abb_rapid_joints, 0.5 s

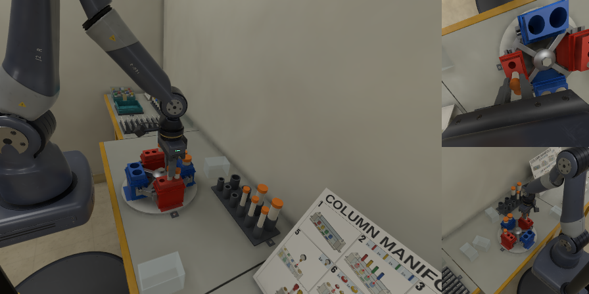R joints 11 26 112 0 42 -11, 389 -64 941, 0 0 -100, 0 100 0, 20. Torso joints 540. Base. Camera 195 -583 1363, 50 70 -50, 85 -50 15
MoveAbsJ [11.0,26.0,112.3,0.0,41.5,-11.1], vmax, fine, tool0;
g_MoveTo 20.3;
Set_torso [539.9];
Set_base [0.0,0.0,0.0];

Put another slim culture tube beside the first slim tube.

MoveAbsJ [11.0,28.3,113.0,0.0,38.3,-11.1], vmax, fine, tool0;
g_MoveTo 14.3;
Set_base [0.0,0.1,0.0];
